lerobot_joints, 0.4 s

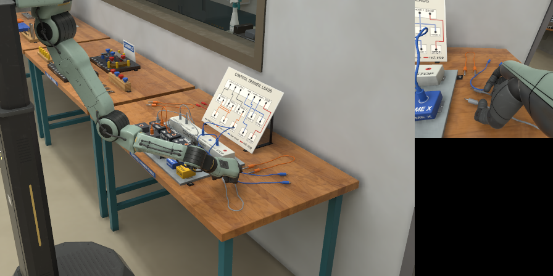R joints 55 26 60 49 -67 -33, 577 -384 34, 28 45 -85, 91 -41 9, 10, tips 22 35 128, 23 77 130, 8 52 89, -13 48 80. Torso joints 651. Base. Camera -429 -1843 1078, 48 76 -44, 85 -53 1
{"j1.pos": 55.1, "j2.pos": 26.0, "j3.pos": 60.5, "j4.pos": 49.1, "j5.pos": -67.0, "j6.pos": -33.4, "grip.pos": 9, "thumb_x.pos": 22.4, "thumb_y.pos": 35.2, "thumb_z.pos": 128.4, "index_x.pos": 23.5, "index_y.pos": 77.0, "index_z.pos": 129.9, "middle_x.pos": 7.8, "middle_y.pos": 52.4, "middle_z.pos": 89.3, "ring_x.pos": -13.4, "ring_y.pos": 48.4, "ring_z.pos": 79.7, "t1.pos": 651.2, "forward.pos": 0.0, "left.pos": 0.0, "turn_left.pos": 0.0}

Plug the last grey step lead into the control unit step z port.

{"j1.pos": 53.2, "j2.pos": 24.7, "j3.pos": 58.2, "j4.pos": 49.8, "j5.pos": -62.7, "j6.pos": -34.5, "grip.pos": 2, "thumb_x.pos": 22.9, "thumb_y.pos": 39.8, "thumb_z.pos": 126.9, "index_x.pos": 24.2, "index_y.pos": 72.0, "index_z.pos": 128.5, "middle_x.pos": 7.8, "middle_y.pos": 52.4, "middle_z.pos": 87.8, "ring_x.pos": -13.4, "ring_y.pos": 48.8, "ring_z.pos": 77.6, "t1.pos": 651.2, "forward.pos": 0.1, "left.pos": 0.0, "turn_left.pos": 0.0}
